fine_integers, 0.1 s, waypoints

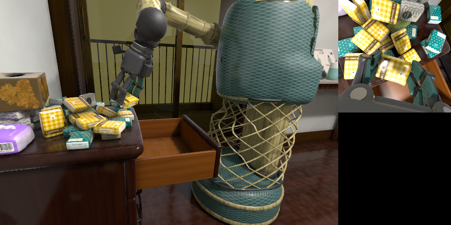R 657 350 756, 38 -19 -91, -49 -87 -2, 68. Base. Camera 580 924 872, -12 -95 -29, -99 12 3
65667,35033,75607,28825,-7600,6476,6833,0,0,0

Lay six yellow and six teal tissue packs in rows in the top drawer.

62846,34750,75025,28396,-9260,5435,6680,-41,0,2
